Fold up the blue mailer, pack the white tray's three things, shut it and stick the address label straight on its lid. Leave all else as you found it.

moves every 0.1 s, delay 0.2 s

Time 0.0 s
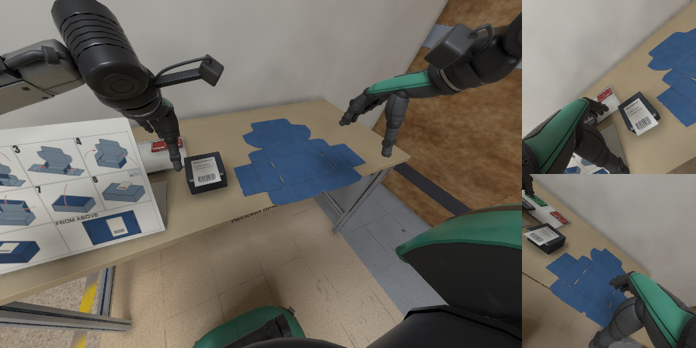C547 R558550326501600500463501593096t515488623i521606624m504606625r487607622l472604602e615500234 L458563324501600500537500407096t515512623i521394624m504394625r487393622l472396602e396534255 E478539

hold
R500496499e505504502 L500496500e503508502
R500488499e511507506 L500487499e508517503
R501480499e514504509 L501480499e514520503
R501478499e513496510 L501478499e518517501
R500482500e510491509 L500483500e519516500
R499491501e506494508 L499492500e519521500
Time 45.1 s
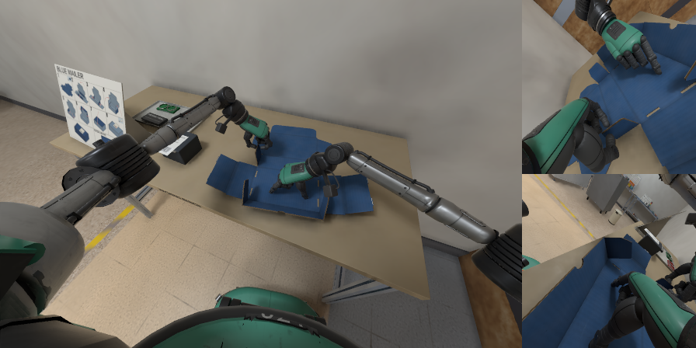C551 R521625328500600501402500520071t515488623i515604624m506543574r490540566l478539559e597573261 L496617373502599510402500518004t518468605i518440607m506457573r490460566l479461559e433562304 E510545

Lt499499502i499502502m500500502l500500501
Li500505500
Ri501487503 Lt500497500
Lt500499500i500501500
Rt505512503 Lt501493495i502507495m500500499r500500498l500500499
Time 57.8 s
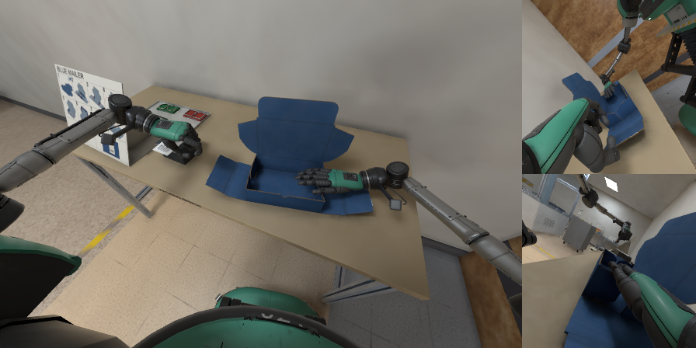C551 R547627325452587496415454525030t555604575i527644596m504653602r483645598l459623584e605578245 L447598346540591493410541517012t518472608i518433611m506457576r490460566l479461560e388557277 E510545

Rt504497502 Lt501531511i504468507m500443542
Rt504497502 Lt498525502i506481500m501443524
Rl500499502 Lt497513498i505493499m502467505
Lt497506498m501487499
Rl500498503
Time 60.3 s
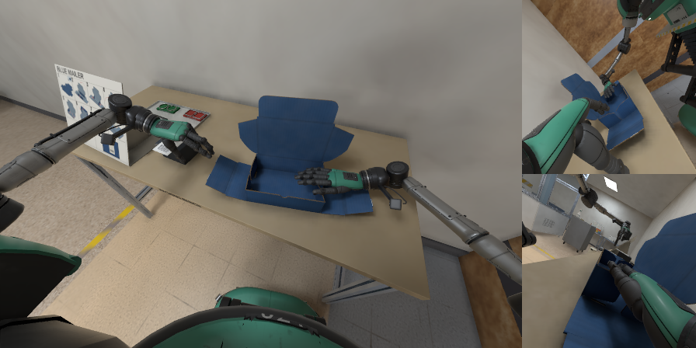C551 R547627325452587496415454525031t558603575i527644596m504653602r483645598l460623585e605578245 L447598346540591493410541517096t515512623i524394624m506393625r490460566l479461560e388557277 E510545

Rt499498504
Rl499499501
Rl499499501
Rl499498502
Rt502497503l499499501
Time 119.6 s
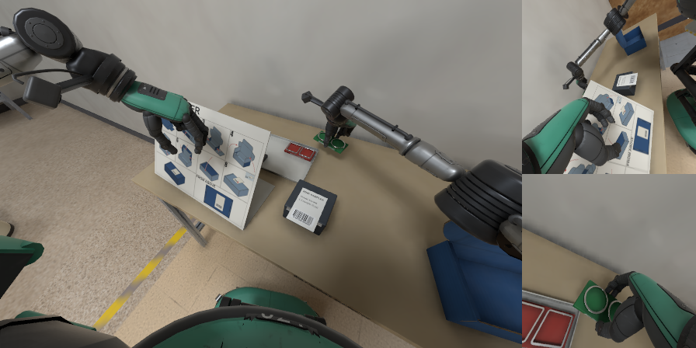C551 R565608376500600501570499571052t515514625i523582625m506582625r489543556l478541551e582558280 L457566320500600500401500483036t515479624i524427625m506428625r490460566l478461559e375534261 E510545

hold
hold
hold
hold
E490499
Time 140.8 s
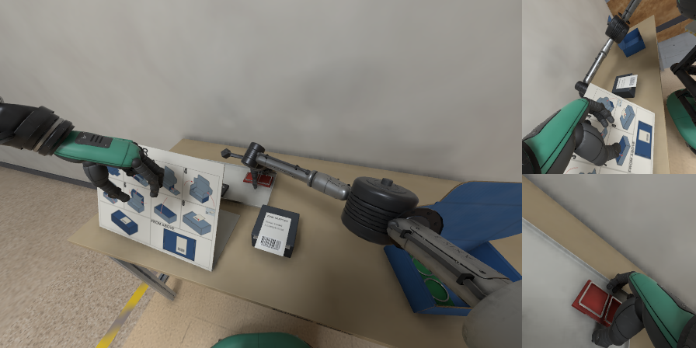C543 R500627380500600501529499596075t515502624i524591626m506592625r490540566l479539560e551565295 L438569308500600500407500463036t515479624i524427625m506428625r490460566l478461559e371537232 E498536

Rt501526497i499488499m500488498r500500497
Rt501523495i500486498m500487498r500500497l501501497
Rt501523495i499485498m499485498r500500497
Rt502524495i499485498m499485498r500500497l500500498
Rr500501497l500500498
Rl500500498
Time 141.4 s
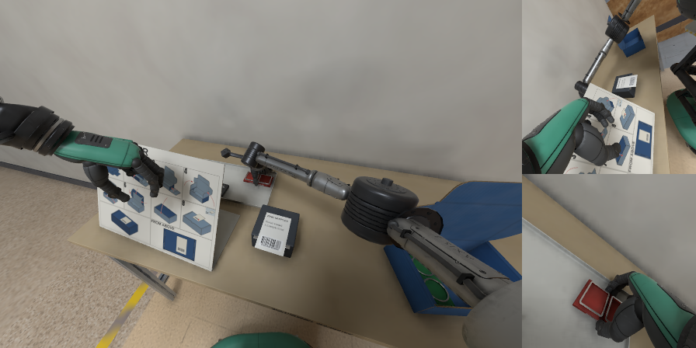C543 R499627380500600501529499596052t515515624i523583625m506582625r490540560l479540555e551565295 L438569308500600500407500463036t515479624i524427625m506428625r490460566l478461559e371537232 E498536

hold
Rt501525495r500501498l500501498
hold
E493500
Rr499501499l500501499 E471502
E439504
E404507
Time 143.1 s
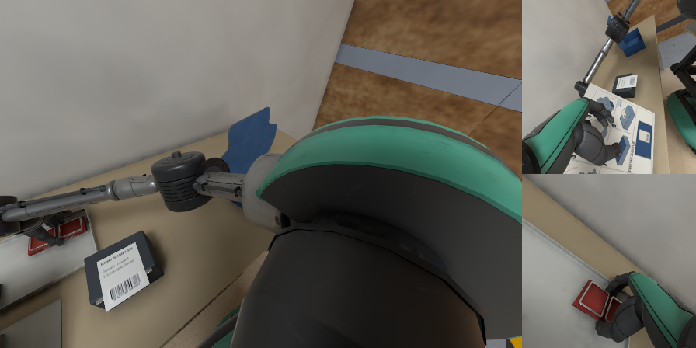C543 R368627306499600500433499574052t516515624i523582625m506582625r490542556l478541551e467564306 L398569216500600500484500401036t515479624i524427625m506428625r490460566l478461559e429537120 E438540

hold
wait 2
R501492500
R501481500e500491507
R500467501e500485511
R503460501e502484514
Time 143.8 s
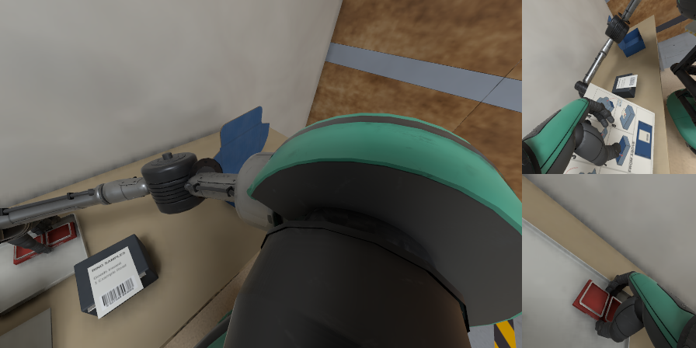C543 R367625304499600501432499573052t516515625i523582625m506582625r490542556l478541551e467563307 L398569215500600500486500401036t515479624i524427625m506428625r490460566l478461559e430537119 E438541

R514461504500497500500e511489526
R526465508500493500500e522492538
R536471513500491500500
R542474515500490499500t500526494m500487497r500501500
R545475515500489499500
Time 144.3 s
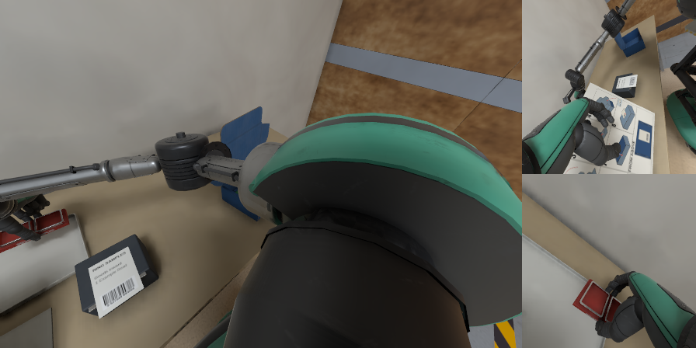C543 R374607306498600501428498569052t515515625i523582625m506582625r490542556l478541551e474558322 L398569215501600500486500401036t515479624i524427625m506428625r490460566l478461559e430537119 E438541

R545475515499488499500
R545475515499488499500
R545475515500488499500
R545475515500489499500e546485525
R544475515499489499500
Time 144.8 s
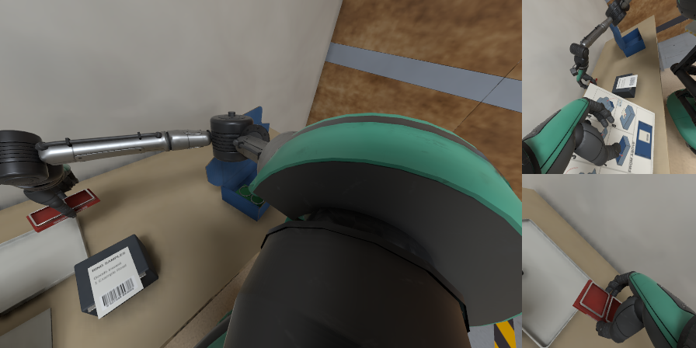C543 R396595314498600501416498554052t514515624i523582625m506582625r490543556l478541551e496555339 L398569215501600500486500401036t515479624i524427625m506428625r490460566l478461559e430537119 E438541

R544474515499489499500
R545475515499488499500
R545475515500488500500
R545475516500488500500t503526495i499487499
R545474516500489499500
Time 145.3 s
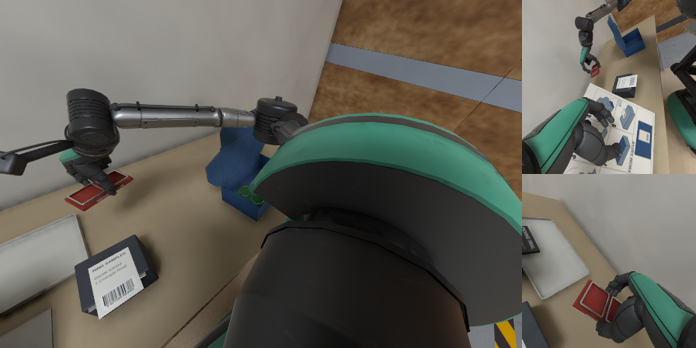C543 R418583321498600501407498537052t514515624i523582625m506582625r490543556l478541551e521547347 L398569215501600500486500401036t515479624i524427625m506428625r490460566l478461559e430537119 E438541

R544474515499489499500
R544474515499489500500
R544474515499488500500
R545474516500488500500
R544474516500489500500
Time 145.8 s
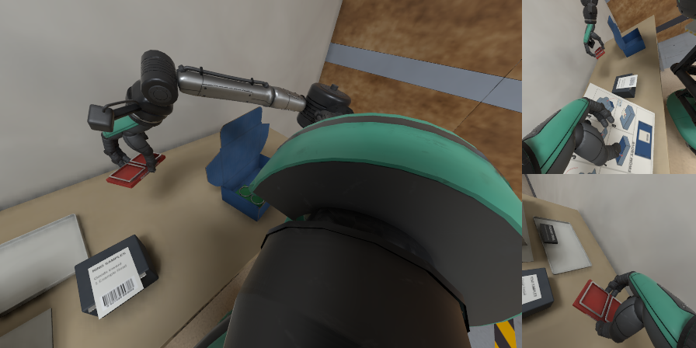C543 R440570328498600501402498519052t515515624i523582625m506582625r490543556l478541551e548537345 L398569215501600500486500401036t515479624i524427625m506428625r490460566l478461559e430537119 E438541

R544474516500489500500e545487478
R542475514499489500500e538490477
R528483510499493500500
hold
hold
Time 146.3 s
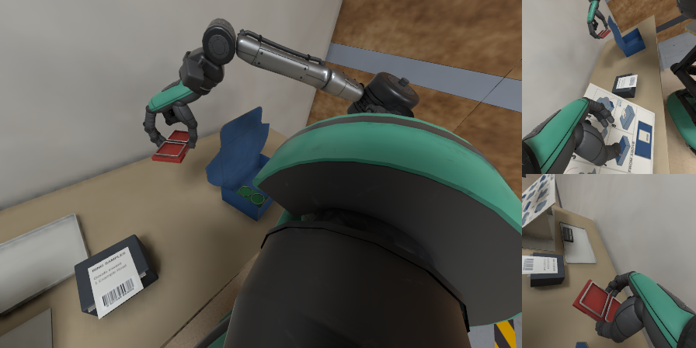C543 R462558334498600500400498499052t515515624i523582625m506582625r490543556l478541551e569530335 L398569215501600500486500401036t515479624i524427625m506428625r490460566l478461559e430537119 E438541

hold
hold
R518490506500495500500
R535480512500491500500
R546473515500489500500
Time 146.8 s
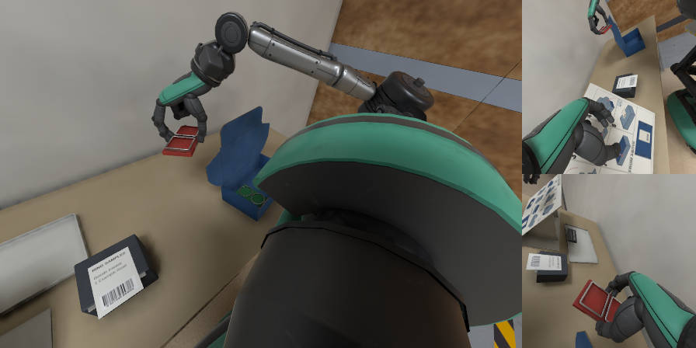C543 R463557335499600500400499498052t515515624i523582625m506582625r490543556l478541551e571530334 L398569215500600500486500401036t515479624i524427625m506428625r490460566l478461559e430537119 E438541

R546474515500489500500
R545474515500489500500
R544475515500489500500e513506487
R545475515500488499500
R545476515500488499500
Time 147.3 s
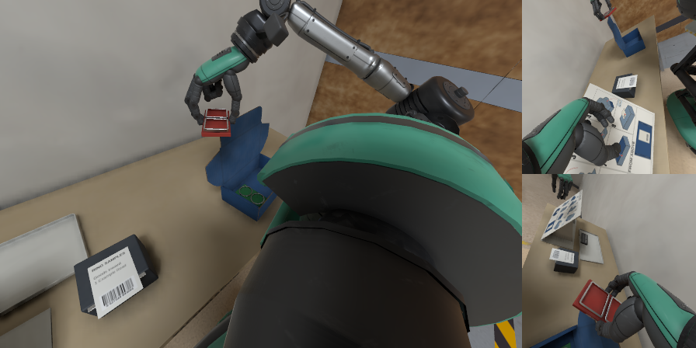C543 R485545342498600500402498480052t515515624i523582625m506582625r490543556l478541551e581530324 L398569215500600500486500401036t515479624i524427625m506428625r490460566l478461559e430537119 E438541

R542480515500488499500
R538488515500489499500
R530503516500489499500
R522519516500489499500
R514534517500488499500
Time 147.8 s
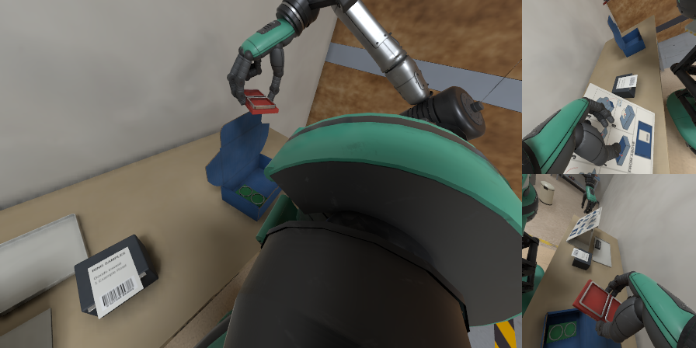C543 R506537349498600500408498461052t515515624i523582625m506582625r490543556l478541551e584532321 L398569215500600500486500401036t515479624i524427625m506428625r490460566l478461559e430537119 E438541

R509544517500488500500
R506549517500489500500
R506549516500489500500
R506549516500489499500
R506549516501489499500
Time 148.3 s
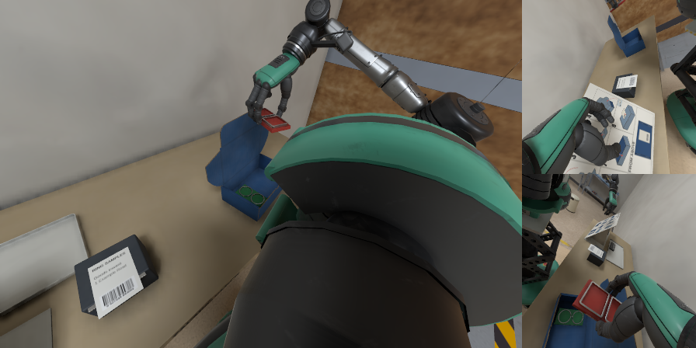C543 R512556357499600499418498443052t515515624i523582625m506582625r490543556l478541551e585534320 L398569215500600500486500401036t515479624i524427625m506428625r490460566l478461559e430537119 E438541

R506549516501489500500e492505510
R505549516501489500500e490506512
R506549517500489500500
R506549516500489500500
R506549516501489500500
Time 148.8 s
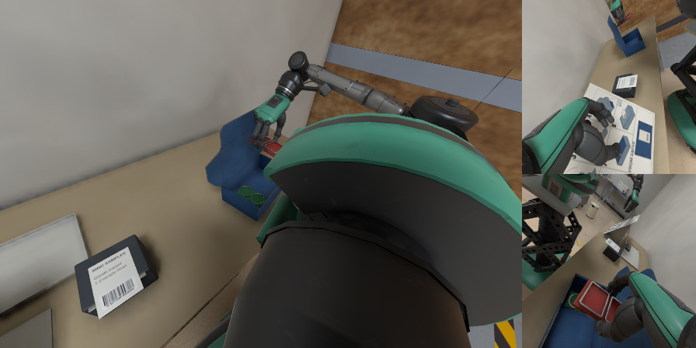C543 R514581366499600499430498428052t515515624i523582625m506582625r490543556l478541551e581536325 L398569215500600500486500401036t515479624i524427625m506428625r490460566l478461559e430537119 E438541

R505546515501490500500
R504529510501493500500
hold
hold
hold
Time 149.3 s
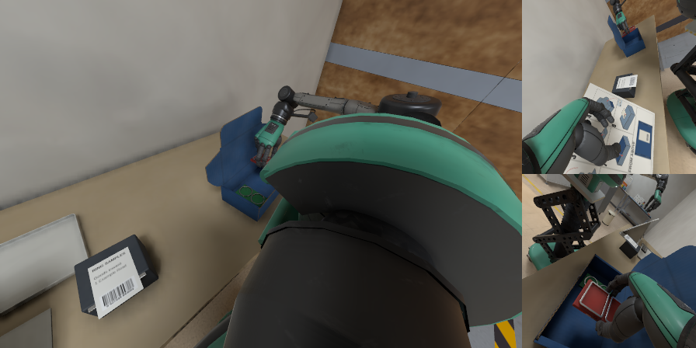C544 R517601372499600498443498418052t515515624i523582625m506582625r490543556l478541551e575536330 L398569215500600500486500401036t515479624i524427625m506428625r490460566l478461559e430537119 E438541

hold
R499500500
R499500500
R499499499
hold
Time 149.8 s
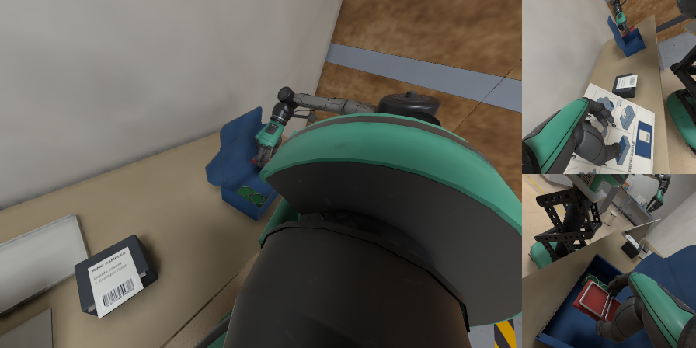C543 R517601372499600499443499418052t515515624i523582625m506582625r490543556l478541551e575536330 L398569215500600500486500401036t515479624i524427625m506428625r490460566l478461559e430537119 E438541

hold
hold
R501509500
R501519500
R501527500
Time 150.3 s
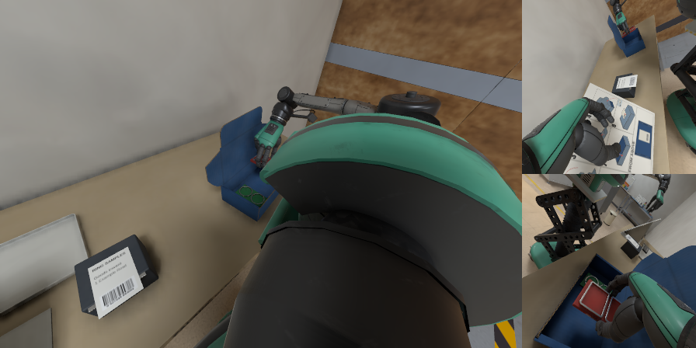C543 R517601372499600499443499418052t515515624i523582625m506582625r490543556l478541551e575536331 L398569215500600500486500401036t515479624i524427625m506428625r490460566l478461559e430537119 E438541

R500531500
R501533500
R501533500m500486496
R501531499
R500528499
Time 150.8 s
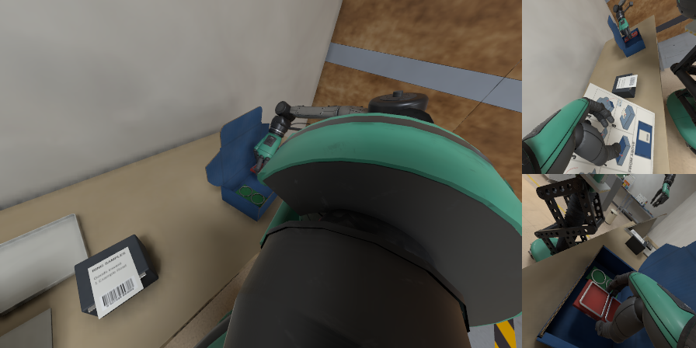C543 R517616372499600498443498418052t515515624i523582625m506582625r490543556l478541551e571537334 L398569215500600500486500401036t515479624i524427625m506428625r490460566l478461559e430537119 E438541

R500522500
R500516500
R500508500
Rt501526495m499488498
R501504500500500500500
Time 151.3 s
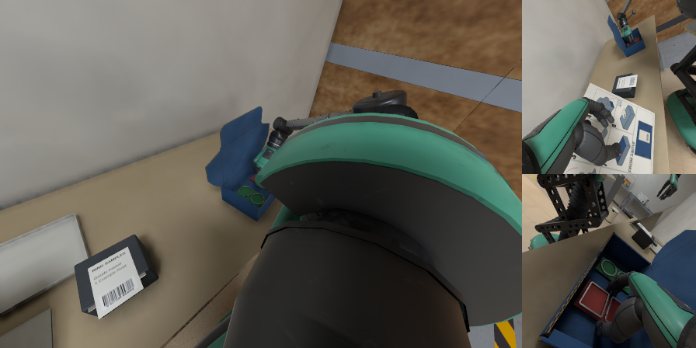C543 R517627372499600499442498418052t516514624i523582625m507581624r490543556l478541551e567538336 L398569215500600500486500401036t515479624i524427625m506428625r490460566l478461559e430537119 E438541

hold
hold
R500502499t500513498i500493499m500494499
R500501498t501500500i500499500m500499500
R500500499t500499500i500501500m500501500
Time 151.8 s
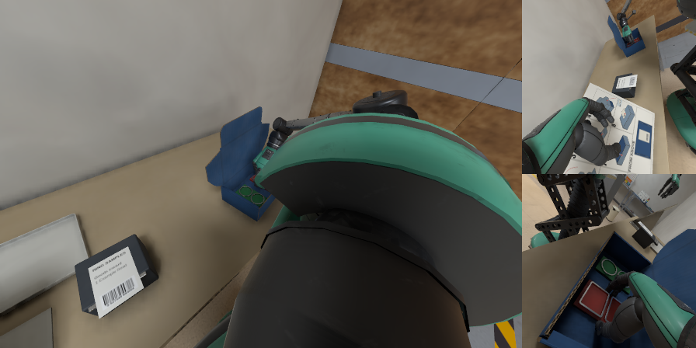C543 R517627372499600500442499418053t516514624i523582625m506582625r490543556l478541551e568538336 L398569215500600500486500401036t515479624i524427625m506428625r490460566l478461559e430537120 E438541

Rt500499500i500502500m500502500
R500500500t500499500i500502500m500502500
R500499499t500498500i500503500m500503500
R500493500t500490500i500508500m500508500r500498503l500499503
R500484500t500490500i500506500m500506500r500499503
R500474500t500495500i500502500m500502500r500498507l501498506e510500494
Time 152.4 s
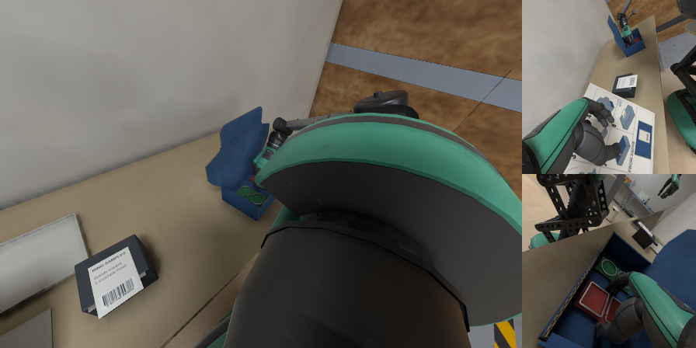C543 R517627372499600499442499418060t516510624i523586625m506585625r490543556l478541551e568538336 L398569215500600500486500401036t515479624i524427625m506428625r490460566l478461559e430537119 E438541

R500468500r500499505l501499504e512500491
R500463500r500500503
R500460500499500500500r500500502l500500502
R500457501r500500502
R499458498l500500502
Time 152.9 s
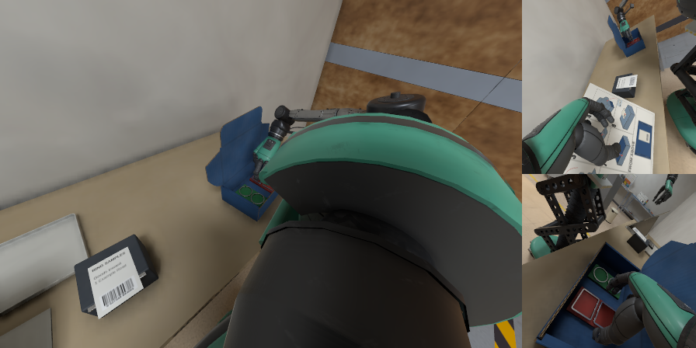C543 R517612372499600500442499418071t515503624i523590625m506589625r490541563l478539557e574537331 L398569215500600500486500401036t515479624i524427625m506428625r490460566l478461559e430537119 E438541

R495466483500501500500r500500501
R490473467500502500500r500499501l501500501
R487477457499503500500
R487478455499503500500e518500480
R487479456499503500500e516501481
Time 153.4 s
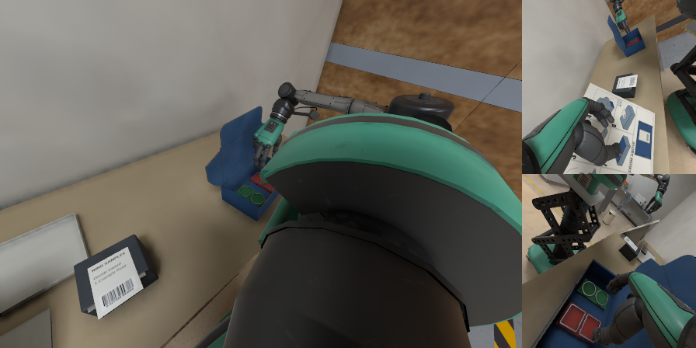C544 R514594363499600500441499419071t515503624i523590625m506589625r490540566l479539559e581535324 L398569215500600500486500401036t515479624i524427625m506428625r490460566l478461559e430537119 E438541

R486478456499503500500e513501483
R484477459499503500500
R481478462
R475478470499502501500
R470478479499503501500
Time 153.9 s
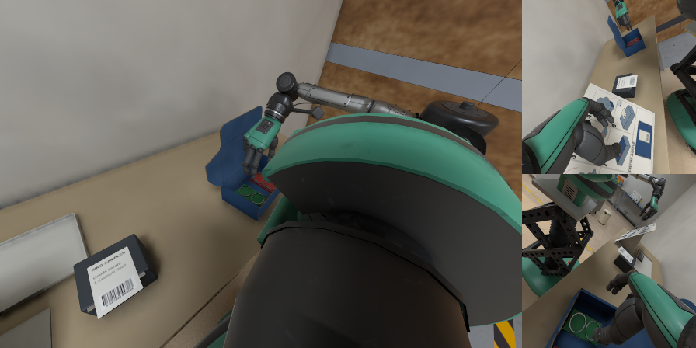C544 R507583342500600500437500422071t515503624i523590625m506589625r490540566l479539559e587534317 L399568215500600500486500401036t515479624i524427625m506428625r490460566l478461559e430537119 E438541

R463477489499503500500
R458477495500503500500
R455477498500503500500
R455477499500503501500
R457479503500503501500
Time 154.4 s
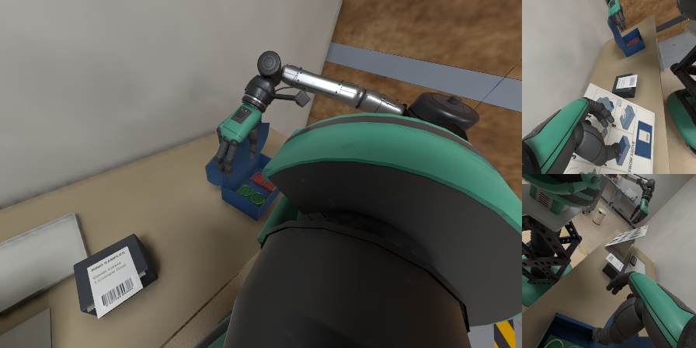C544 R490572334500600500433500425071t515503624i523590625m506589625r490540566l479539559e578534328 L399568215500600500486500401036t515479624i524427625m506428625r490460566l478461559e430537119 E438541

R461482508
R467489518500503500500
R472495528500503500500
R478502537500503500500
R482506544501503500500
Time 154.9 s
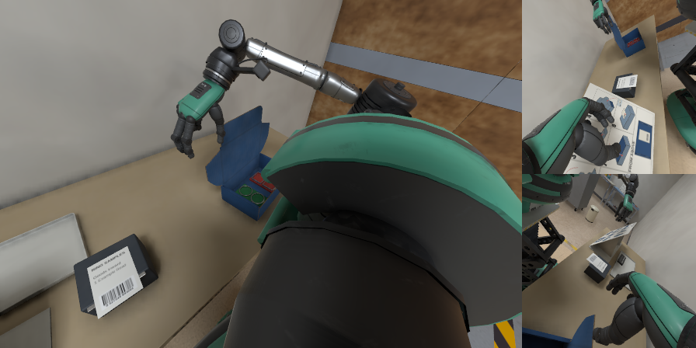C543 R470563339500600499430500429071t515503624i523590625m506589625r490540566l479539559e561534340 L399568215500600500486500401036t515479624i524427625m506428625r490460566l478461559e430537119 E438541

R485508547501503500500
R485508548501503501500
R485509548501502501500e471500510
R485508545501502500500e470499508
R491505529
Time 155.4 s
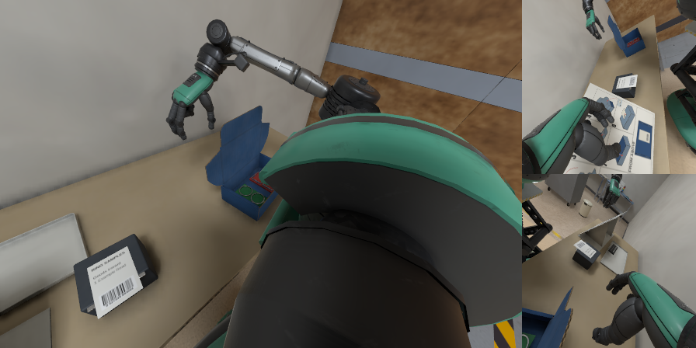C544 R461566362500600499426499432071t515503624i523590625m506589625r490540566l479539559e547536346 L399568215500600500486500401036t515479624i524427625m506428625r490460566l478461559e430537119 E438541

hold
hold
R501499500
hold
hold
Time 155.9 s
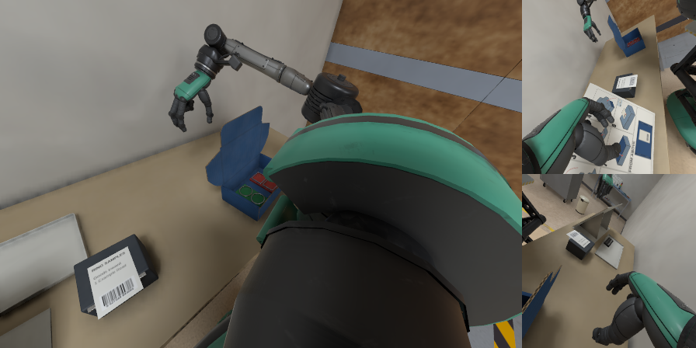C543 R458568371500600499426500433071t515503624i523590625m506589625r490540566l479539559e542535347 L398569215500600500486500401036t515479624i524427625m506428625r490460566l478461559e430537119 E438541

B500502504
B501507516
B502514534
B502521551
R497498496 B502526563
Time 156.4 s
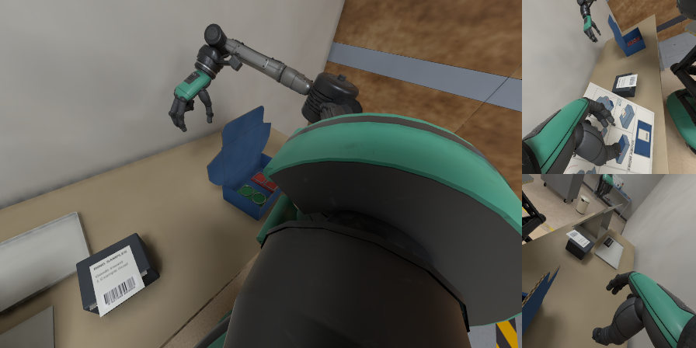C544 R458569372500600499425499433071t515503624i523590625m506589625r490540566l479539559e538535346 L398568215500600500485500401036t515479624i524427625m506428625r490460566l478461559e430537116 E438541

B502528569
B503527568
B502524561
B502519547
B501512530
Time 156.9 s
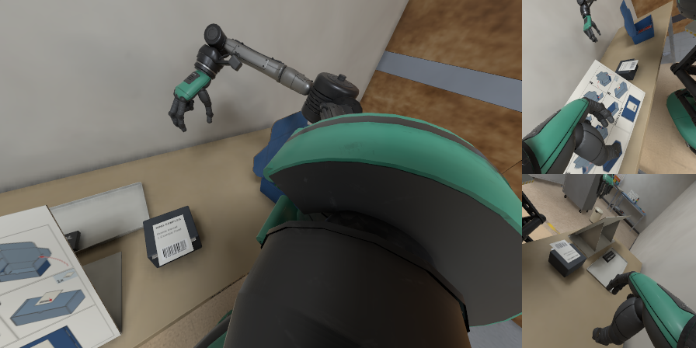C543 R458568372500600500426500433071t515503624i523590625m506589625r490540566l479539559e539536347 L399569215501600500486500401036t515479624i524427625m506428625r490460566l478461559e432537117 E438541

B502505515
B505503517
B512505531
B518509548
B523512560
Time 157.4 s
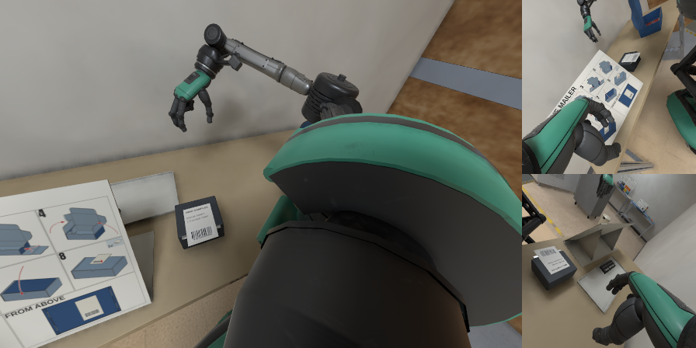C544 R458568372500600500425500433071t515503624i523590625m506589625r490540566l479539559e538535347 L398568215500600500486500401036t515479624i524427625m506428625r490460566l478461559e430537118 E438541

B525513567
B525513568
B522511562
B518509551
B512506534
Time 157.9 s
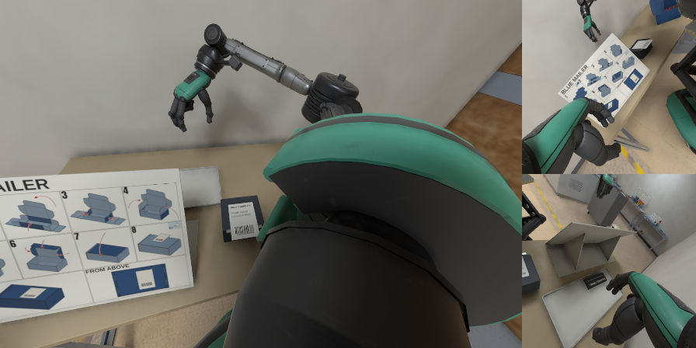C543 R458568372500600500426500433071t515503624i523590625m506589625r490540566l479539559e539535348 L399569215501600500486500401036t515479624i524427625m506428625r490460566l478461559e432537118 E438541

B506503516
hold
hold
hold
hold
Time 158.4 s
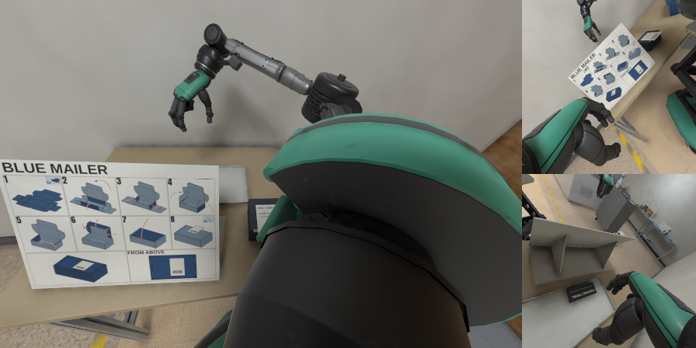C543 R458568372500600500426500433071t515503624i523590625m506589625r490540566l479539559e542535347 L399569215501600500486500401036t515479624i524427625m506428625r490460566l478461559e430537119 E438541

hold
hold
hold
R500502499500499500500i500501500m500501500
R496512493500492500500
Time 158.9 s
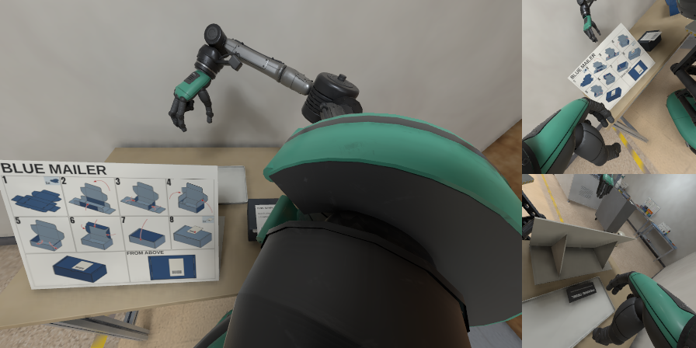C543 R458568372500600500426500433071t515503624i523590625m506589625r490540566l479539559e542535347 L399569215501600500486500401036t515479624i524427625m506428625r490460566l478461559e430537119 E438541

R491523487500485500500t500499500m500502500
R488530483500482500500
R488531483500481500500i500501500
R489532483500481500500
R489531482499480500500t500499500i500502500m500501500
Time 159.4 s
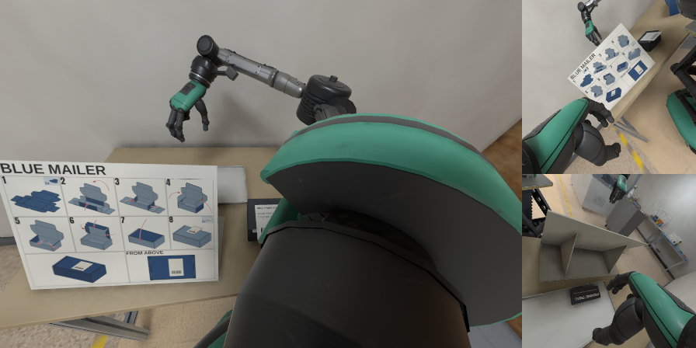C543 R455577366500600500440500420073t515503624i523590625m506591625r490540566l479539559e536538348 L399569215500600500486500401036t515479624i524427625m506428625r490460566l478461559e430537119 E438541

R489531482499480500500
R488530482500481501500t500498500m500502501
R488531483500481501500
R488531483500481500500i500501500m500501500e476508498
R489531482500481500500e473508498
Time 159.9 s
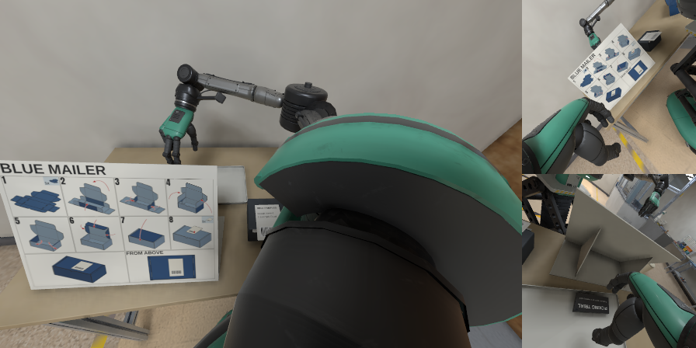C543 R448593358500600499471499404076t515501624i523592625m506593625r490540566l479539559e525543348 L398569215500600500486500401036t515479624i524427625m506428625r490460566l478461559e430537119 E438541

R489530483500482500500t500499500
R491531486500485500500
R494533491500489500500
R497533496
R500532499
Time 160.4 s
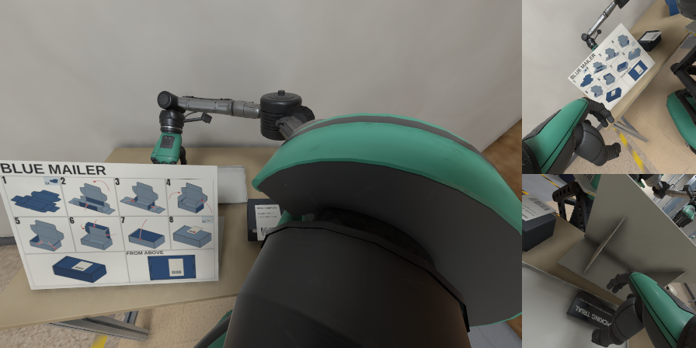C543 R443609350500600498500498400078t515500624i523593625m506593625r490540566l479539559e513549346 L398569215500600500486500401036t515479624i524427625m506428625r490460566l478461559e430537119 E438541

R501521500
hold
hold
R500499500
hold
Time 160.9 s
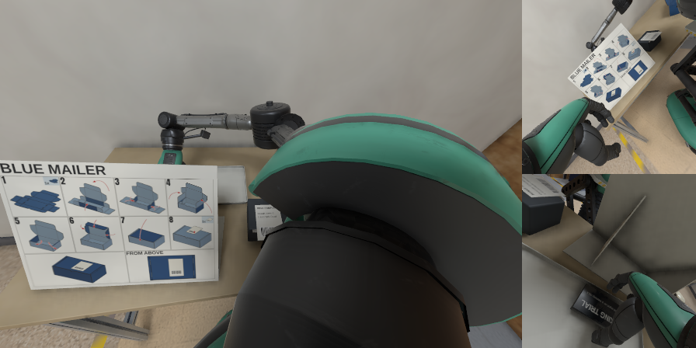C544 R443620349500600498503498400078t515500624i523593625m506593625r490540566l479539559e511552345 L398568215500600500486500401036t515479624i524427625m506428625r490460566l478461559e430537119 E438541

hold
hold
R499500500
hold
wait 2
R496499511507499501500
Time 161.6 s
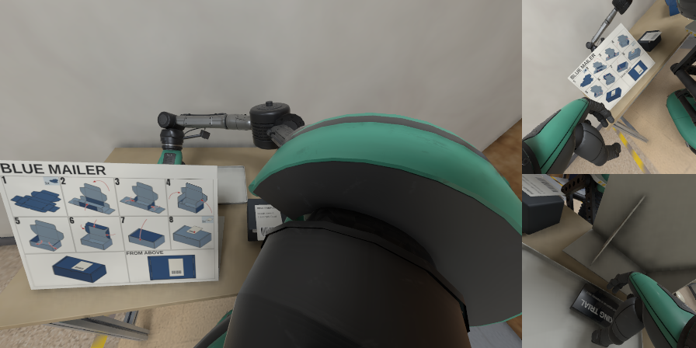C543 R442620349500600498503498400078t515500624i523593625m506593625r490540566l479539559e511552345 L398569215500600500486500401036t515479624i524427625m506428625r490460566l478461559e430537119 E438541

R492500520512498501500
R493503516510498501500
R498507506
R500509501
R500509500e497500499
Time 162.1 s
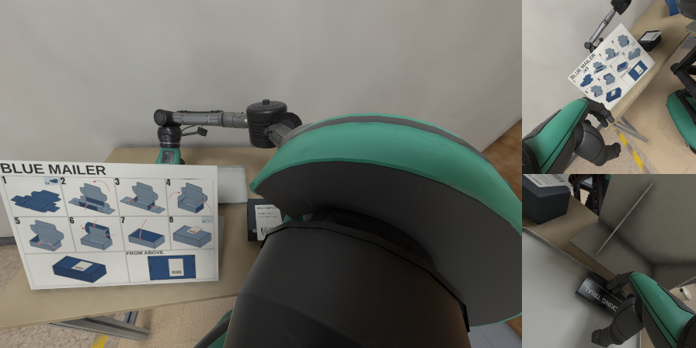C543 R440621355499599510505510401078t515500624i523593625m506593625r490540566l479539559e509552345 L398569215500600500486500401036t515479624i524427625m506428625r490460566l478461559e430537119 E438541

R501507500501500500500
Ri500501500m500501501
R500507505
R500507510m500502501
R500506514i500501500
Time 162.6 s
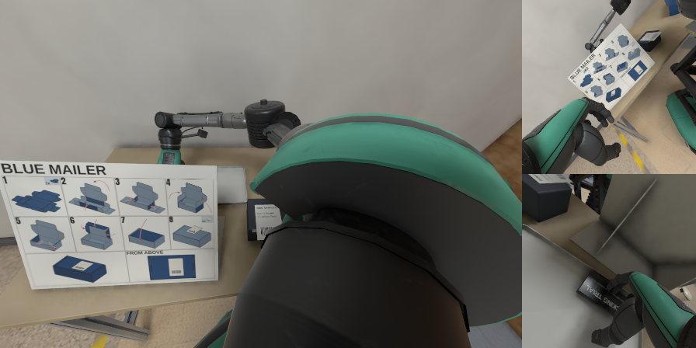C543 R440622356499600509505509401079t515500624i524593625m507593625r490540566l479539559e508551345 L398569215500600500486500401036t515479624i524427625m506428625r490460566l478461559e430537120 E438541

R500506515
R500506515m499495501
R500505514i500499500m499493502
R501497505m499491502
R501489496m500490502
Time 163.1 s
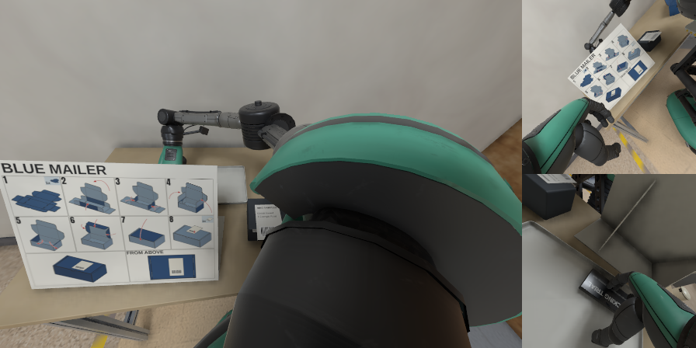C543 R440622362499600508505508400082t515500624i523594625m506600624r490540566l479539559e504552344 L398569215500600500486500401036t515479624i524427625m506428625r490460566l478461559e430537120 E438541

R501489494
R500493496m500501499
Rm500503499
hold
R500500500
